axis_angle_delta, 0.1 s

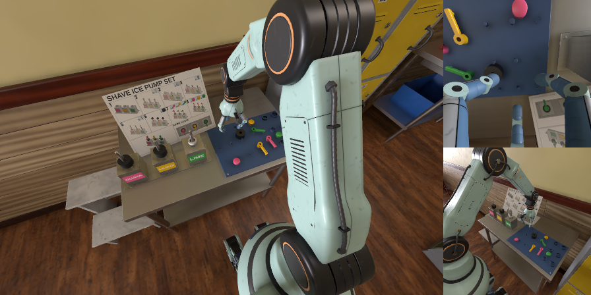R 493 -34 122, 0 0 -100, 58 82 0, 64, tips 0 -40 146, 34 20 147, -35 20 147. Base. Head -21 57. Camera 38 185 703, 51 -20 -84, -36 -93 0

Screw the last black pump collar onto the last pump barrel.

position: 0.4 -4.2 -2.5; rotation: -0.05 -0.02 1.00 12.5; gripper: 6.4; thumb: 0.0 0.0 0.0; index: 0.0 0.0 0.0; middle: 0.0 0.1 0.0
base: 0.0 0.0 0.0
